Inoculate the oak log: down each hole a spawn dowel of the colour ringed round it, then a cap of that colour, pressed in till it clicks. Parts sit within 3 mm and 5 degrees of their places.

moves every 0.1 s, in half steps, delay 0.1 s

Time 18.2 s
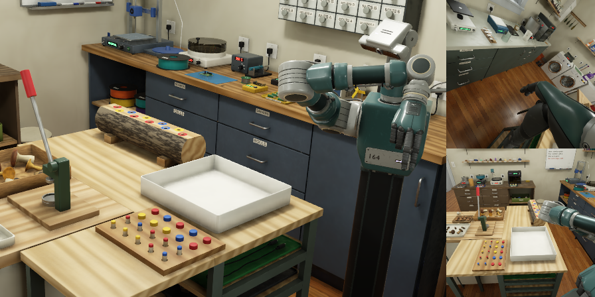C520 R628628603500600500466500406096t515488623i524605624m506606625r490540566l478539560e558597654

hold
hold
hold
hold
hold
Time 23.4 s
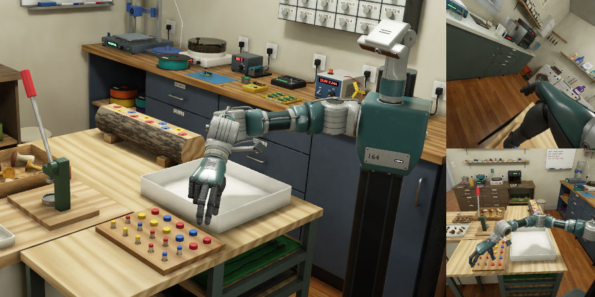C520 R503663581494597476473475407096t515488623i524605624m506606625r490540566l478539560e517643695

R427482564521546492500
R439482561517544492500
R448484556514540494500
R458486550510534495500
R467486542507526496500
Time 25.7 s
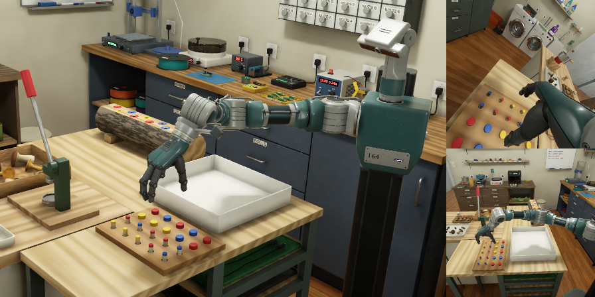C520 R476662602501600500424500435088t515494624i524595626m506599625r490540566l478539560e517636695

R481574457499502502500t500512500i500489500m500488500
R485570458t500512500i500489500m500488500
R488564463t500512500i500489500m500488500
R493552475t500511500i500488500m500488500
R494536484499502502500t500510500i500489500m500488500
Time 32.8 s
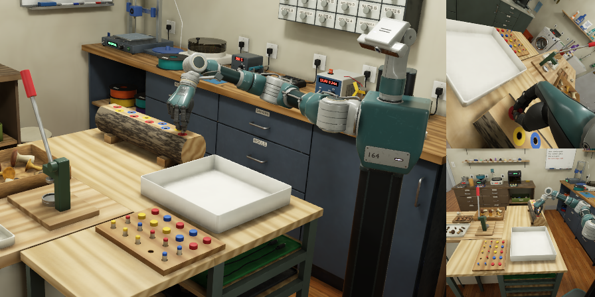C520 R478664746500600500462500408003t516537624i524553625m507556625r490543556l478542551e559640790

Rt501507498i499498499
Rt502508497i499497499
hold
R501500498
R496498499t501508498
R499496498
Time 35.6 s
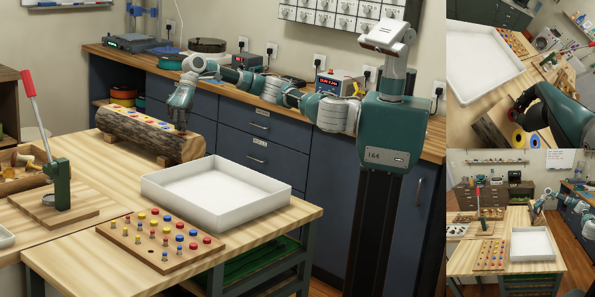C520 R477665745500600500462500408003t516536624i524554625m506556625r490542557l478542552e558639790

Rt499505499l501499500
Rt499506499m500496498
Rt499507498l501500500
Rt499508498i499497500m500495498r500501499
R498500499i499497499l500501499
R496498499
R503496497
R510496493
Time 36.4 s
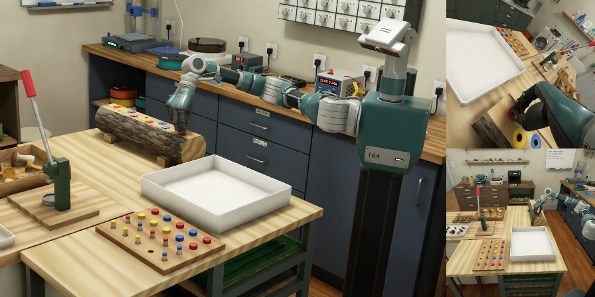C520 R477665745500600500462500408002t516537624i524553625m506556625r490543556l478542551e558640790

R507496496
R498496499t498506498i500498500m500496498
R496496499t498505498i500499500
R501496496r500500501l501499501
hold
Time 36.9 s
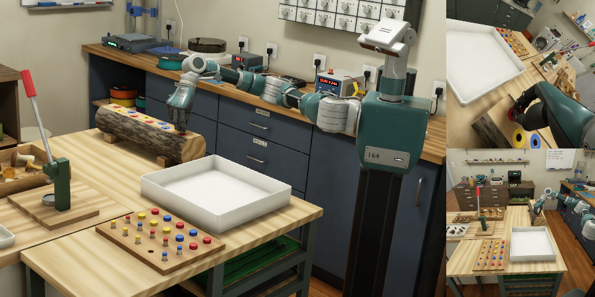C520 R477665745500600500462500408003t516537624i524553625m506556625r490543556l478542551e558640790

hold
hold
R501498496
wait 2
R501500496
R500502494
R500508494
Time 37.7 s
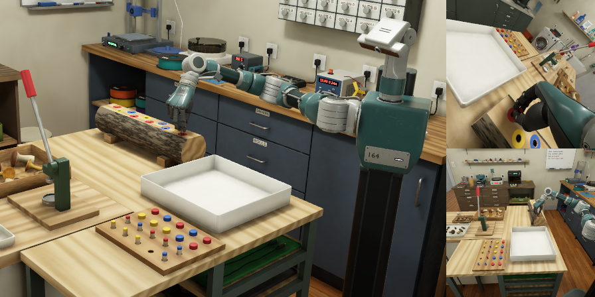C520 R477664745500600500462500408003t516536624i524553625m506556625r490543557l478541552e558639790

R501512496
R502512499
hold
Rt501506499m500497499
Ri499497498m500498499
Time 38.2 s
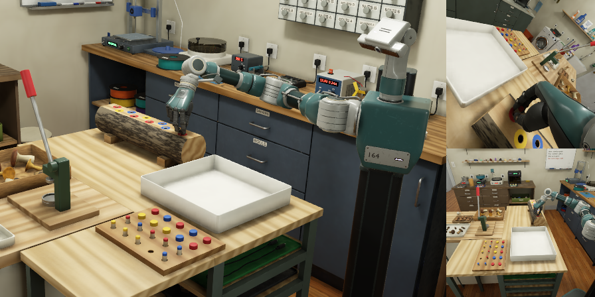C520 R477666745500600500462500408003t514536624i524554625m506555625r490543557l478541552e559640790

hold
R503498497
R504498499t501508497i499496499m500497499
R504498501t501509497r500500499
R504496501t501506498i499497499m500498499
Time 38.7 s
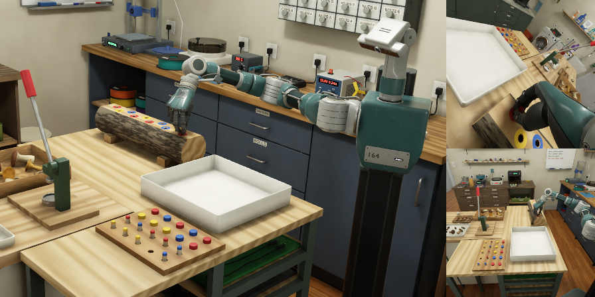C520 R478666745500600500462500408003t515537624i524554625m506555625r490543557l478541552e559640790

R504494499
R503494497
R501494496r500500501
R501494496
R501494498
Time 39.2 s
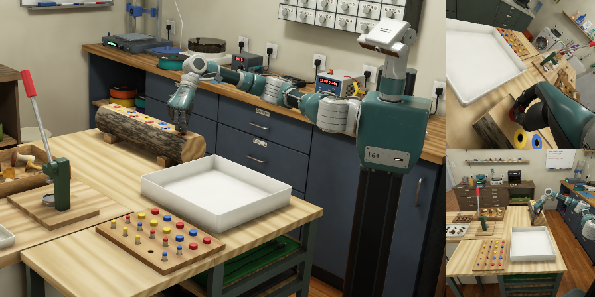C520 R478665745500600500462500408003t515537624i524554625m506556625r490543557l478541552e559640790

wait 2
R503500497
hold
R502500501
R501502502
R501506502
R502506501
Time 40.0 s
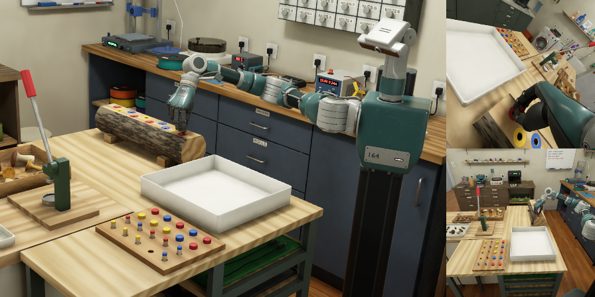C520 R478665746500600500462500408003t515537624i524554625m506556625r490543558l478541552e559640790

R502504499
hold
hold
hold
R501500498
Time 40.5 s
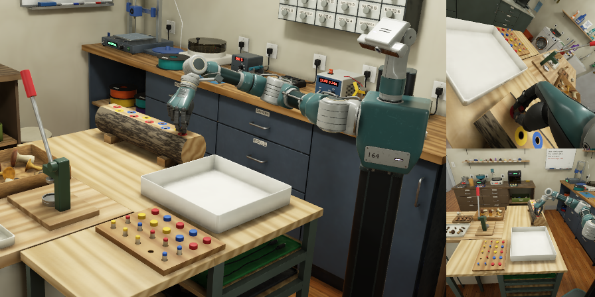C520 R478666746500600500462500408003t515537624i524554625m506556625r490543558l478541552e560640790

R501502498
R501504498
R501506498
Rt501506498i499496499m500497499
Rt501507498i498495499r500500499
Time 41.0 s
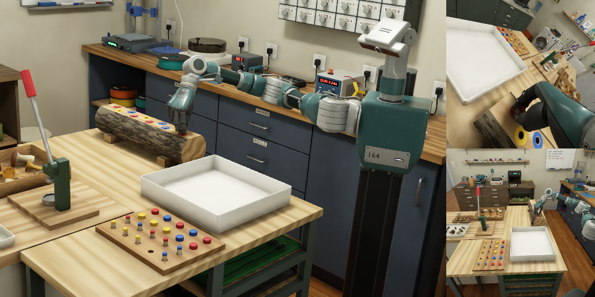C520 R478667746500600500462500408003t515537624i524554625m506556625r490543558l478541552e559640790

Rt501505499i499496499
R503500497
Rt500503499i499497499m500498499
Rt500502500i499499500m500499500
R501500498t500500499i500501500m500501500
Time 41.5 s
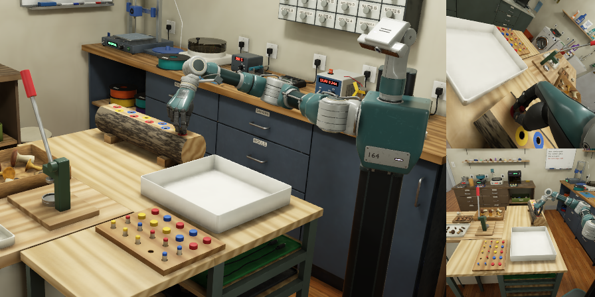C520 R478667746500600500462500408003t515537624i524554626m506556625r490543557l478541552e560641790

Rt500499500i500502500
R501498496t500499500i500502500m500502500
Rt500498500i500503500m500503500
R501496496t500494500i500507500m500507500r500499502l500500501
R501490498t500489500i500512500m500510500r500499504l500500503
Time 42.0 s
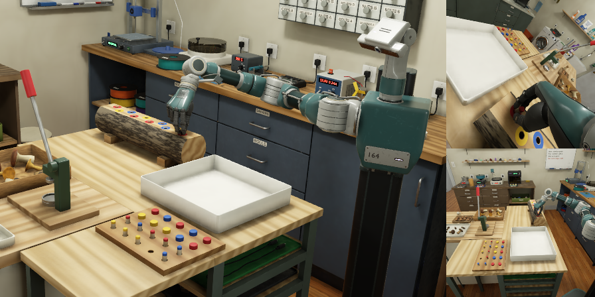C520 R478667746500600500462500408009t515535624i524558626m506559625r490543557l478541552e559640790

R501482498t500492500i499510500l500499503
R501468496l501497504
R501458496r500500502l501498503
R503464497r500500502l501499503
R506480495r500500502
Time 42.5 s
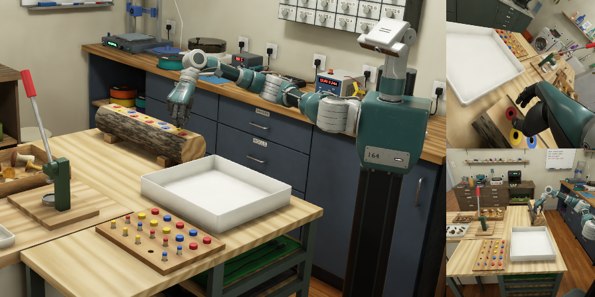C520 R478660746500600500462500408027t515526624i523569626m506568625r490541562l479538557e558638790

R506492495r500500502l500500502
Rr500500502
Ri500499500
Rr500499501l500501501
R502500494i500498500r500499502
R498500477500504500500i500499500m500499500r500499501
R497502453500508500500
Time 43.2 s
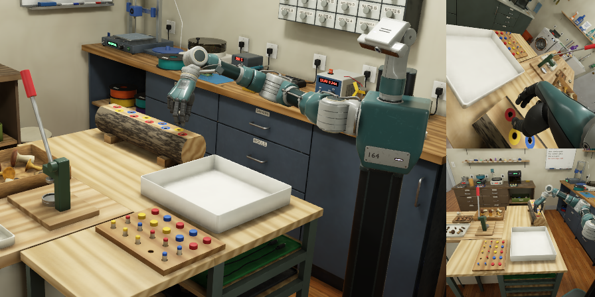C520 R478658746500600500462500408027t515526624i523568626m506568625r490541565l479539559e558637790

R493508423500512500500
R492514400500512500500
R489518387500512500500
R490518385500512500500
R490518385499512502500
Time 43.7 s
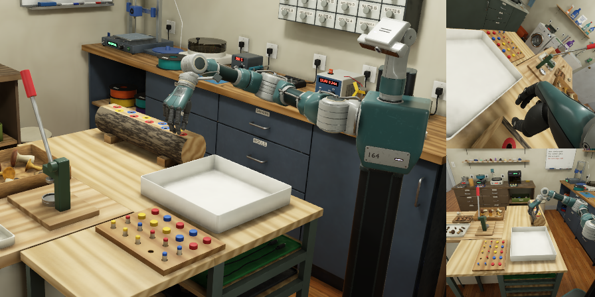C520 R476661726500600500454500411026t515526624i523567626m506567625r490540566l479539560e553636786

R490518383499510502500
R490520383499510502500
R488520382500512500500e441496443
R490520385500512500500e443500440
R490520385499512502500e442504433
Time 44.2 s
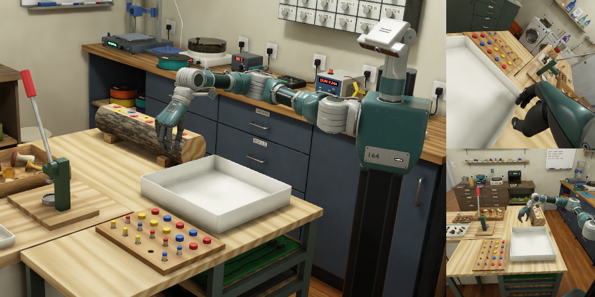C520 R472666697500600500445500416026t515526624i523567626m506567625r490540566l479539560e540633775

R490520385499510502500
R490520385499510502500
R489520387499512502500
R491520387499512502500
R491522387499512502500
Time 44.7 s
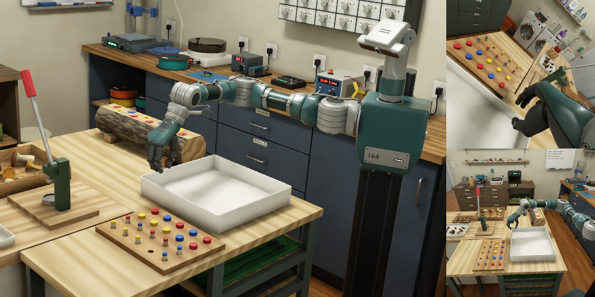C520 R469671667500600500437500422026t515526624i523567626m506567625r490540566l479539560e525634756

R491522387499512502500
R491520387499512502500
R492518385499510502500
R491520387499510502500
R490522389499510502500
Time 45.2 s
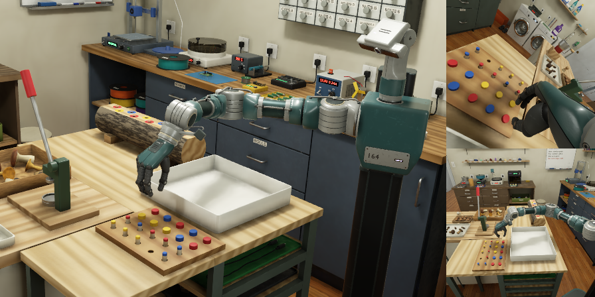C520 R465677638500600500429500429026t515526624i523567626m506567625r490540566l479539560e516639730

R490520389499512502500e499512381
R492520390499512502500
R491518393499512502500
R492518406499512502500
R494514427499510502500
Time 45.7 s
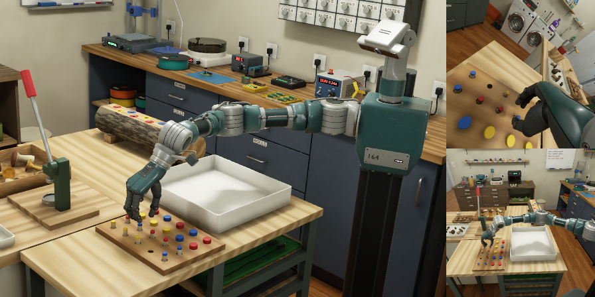C520 R462683609501600500423501436026t515526624i523567626m506567625r490540566l479539560e516642700

R497510451499510502500
R500506479
R502500494
hold
hold
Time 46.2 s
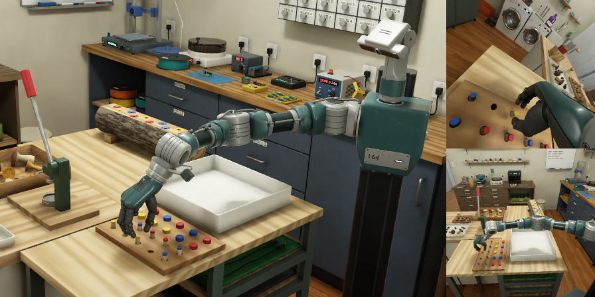C520 R460686597500600500419500442026t515526624i523567626m506567625r490540566l479539560e521643685

hold
hold
R505498504
R505498506
hold
hold
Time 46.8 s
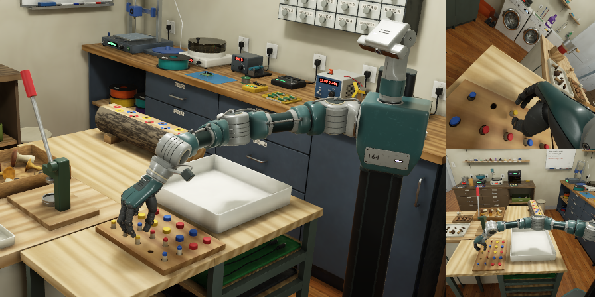C520 R461686598500600500419500442026t515526624i523567626m506567625r490540566l479539560e520643685

hold
R503510503i500498500m500499500
R503520505t501504499i500496499m500497499r500500499l500500499
R503526505t500501501i500497500m500498500r500500501l501500500
R503522503t500504501i500494500m500495500
R503514503r500500501
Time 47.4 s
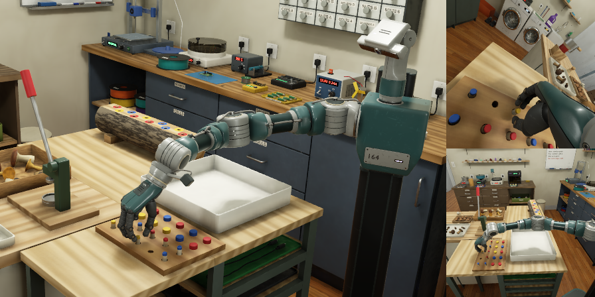C520 R460690598500600500419500442022t515528624i523564625m506565625r490540566l479539559e520645686

R504504501t500505500i500494500m500495500
Rt500506500i500495500m500495500
Rt500506500m500495500
Rt500506500m500496500
Rt500505498i500497499m500498499r500500499
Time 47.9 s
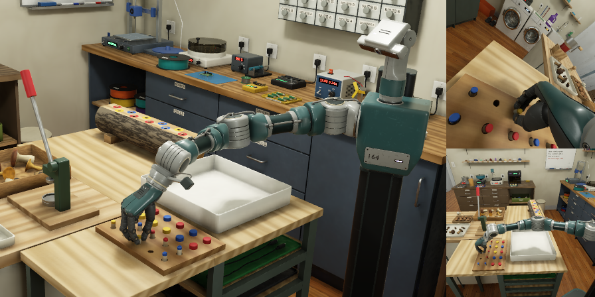C520 R461691598500600500419500442007t515535625i523557626m506558625r490540566l479539560e520646686

Rt501508497i499494498m500496498r500500497l500500498
Rt501509497i499494498m500495498
R503496503t501507498r500500497l500500497
R503486503t500505498i500497499m499497498r500500497
R503474503r500500497l500500498
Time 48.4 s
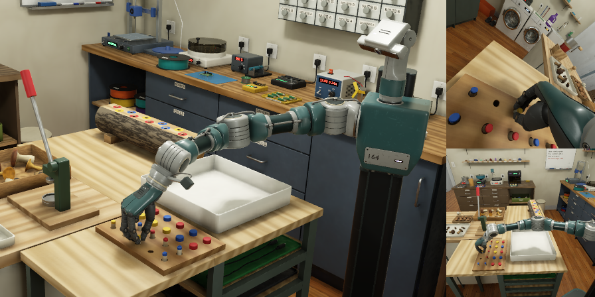C520 R460691598500600500419500442004t515537624i523554625m507557625r490540563l479539557e520646686

R504458501r500500497l500500498
R504448509m500497499r500500497l500501498
R508452544500496500500
R510464586500492500500r500501498l500501498e471486600
R510472615500490500500
